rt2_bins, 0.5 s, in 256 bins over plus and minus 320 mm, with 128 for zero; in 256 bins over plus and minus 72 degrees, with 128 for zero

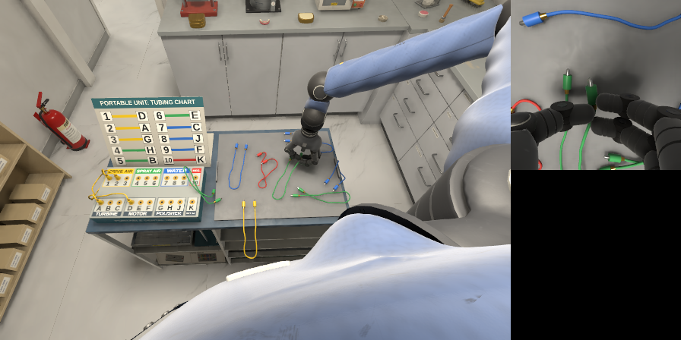R 548 -450 55, 0 1 -100, -74 -67 0, 0, tips 0 -13 159, 15 9 160, -15 5 159. Base. Head -25 58. Camera 118 -39 899, 47 -22 -85, -43 -90 0

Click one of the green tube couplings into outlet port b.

0 128 128 145 128 128 127 255 128 127 129 128 129 129 128 128 129 128 128 128 128 128
